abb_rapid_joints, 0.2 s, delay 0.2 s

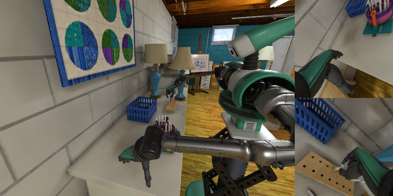R joints 114 93 -124 104 77 -43 15, 458 -467 107, 0 0 -100, 100 0 0, 8, tips 15 31 124, 15 63 125, 6 43 74, -10 41 66, -22 39 59. L joints 30 90 -36 92 116 -54 -48, 445 455 136, 0 1 -100, -77 63 1, 96, tips 15 17 120, 21 -111 122, 4 -112 123, -12 -112 118, -28 -109 99. Torso joints 355. Base. Camera 303 800 548, 28 -90 -34, -96 -29 -1
T_ROB_R: MoveAbsJ [114.0,93.5,-123.7,103.5,76.9,-42.9,15.3], vmax, fine, tool0;
T_ROB_R: g_MoveTo 7.6;
T_ROB_R: Set_thumb [14.8,30.8,124.3];
T_ROB_R: Set_index [15.1,63.3,125.4];
T_ROB_R: Set_middle [6.3,43.5,73.9];
T_ROB_R: Set_ring [-10.0,40.6,65.7];
T_ROB_R: Set_little [-21.7,39.5,59.4];
T_ROB_L: MoveAbsJ [29.9,90.3,-35.9,92.2,116.0,-54.3,-47.6], vmax, fine, tool0;
T_ROB_L: g_MoveTo 96.0;
T_ROB_L: Set_thumb [14.6,17.1,120.4];
T_ROB_L: Set_index [20.8,-110.9,121.9];
T_ROB_L: Set_middle [3.6,-111.5,123.0];
T_ROB_L: Set_ring [-12.5,-112.0,118.5];
T_ROB_L: Set_little [-28.4,-109.0,98.7];
Set_torso [355.1];
Set_base [0.0,0.0,0.0];

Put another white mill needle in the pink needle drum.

T_ROB_R: g_MoveTo 0.3;
T_ROB_R: Set_thumb [14.8,35.8,124.3];
T_ROB_R: Set_index [16.2,57.3,125.5];
T_ROB_R: Set_middle [6.1,42.8,73.3];
T_ROB_R: Set_ring [-10.1,40.6,64.9];
T_ROB_R: Set_little [-21.7,39.6,58.9];
T_ROB_L: Set_thumb [14.7,17.4,120.4];
T_ROB_L: Set_middle [4.1,-111.4,122.8];
T_ROB_L: Set_ring [-12.5,-111.8,118.5];
T_ROB_L: Set_little [-28.3,-108.9,98.8];
Set_base [-0.1,0.0,0.0];
